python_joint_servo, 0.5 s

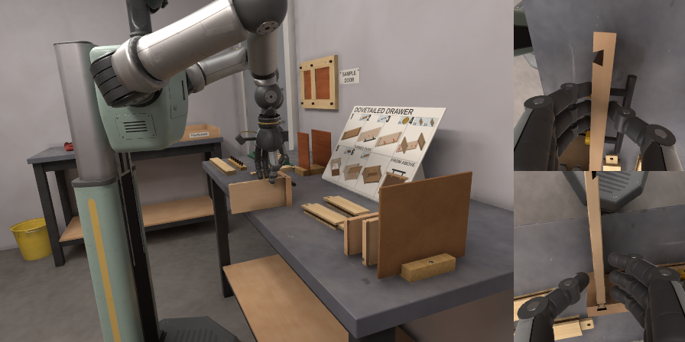R joints 110 22 -109 124 -65 10 85, 389 -42 899, -4 9 -100, -29 95 10, 23, tips 0 -21 144, 23 19 146, 0 19 147, -23 19 146. L joints 111 33 -114 126 -64 11 17, 398 108 887, -8 -9 -99, 96 27 -10, 12, tips 0 16 145, 23 -14 146, 0 -14 145, -23 -14 146. Torso joints 678. Base. Camera 381 -1019 1141, -3 97 -22, 100 1 -7
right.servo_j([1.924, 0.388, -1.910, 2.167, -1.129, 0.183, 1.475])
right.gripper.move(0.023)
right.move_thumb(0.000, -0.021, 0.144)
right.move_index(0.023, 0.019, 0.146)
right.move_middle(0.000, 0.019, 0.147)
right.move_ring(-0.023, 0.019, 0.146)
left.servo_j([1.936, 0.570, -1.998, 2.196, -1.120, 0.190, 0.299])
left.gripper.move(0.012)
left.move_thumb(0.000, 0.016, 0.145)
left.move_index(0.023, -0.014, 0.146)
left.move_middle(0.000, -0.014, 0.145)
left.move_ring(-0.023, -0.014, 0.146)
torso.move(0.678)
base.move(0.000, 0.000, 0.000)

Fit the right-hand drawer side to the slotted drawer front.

right.servo_j([2.035, 0.495, -1.976, 2.141, -1.164, 0.278, 0.940])
right.gripper.move(0.024)
right.move_thumb(0.000, -0.022, 0.144)
right.move_index(0.023, 0.020, 0.146)
left.servo_j([1.930, 0.566, -2.003, 2.192, -1.120, 0.186, 0.299])
left.gripper.move(0.000)
left.move_thumb(0.000, -0.006, 0.134)
left.move_index(0.023, -0.001, 0.141)
left.move_middle(0.000, 0.000, 0.139)
left.move_ring(-0.023, -0.004, 0.142)
torso.move(0.679)
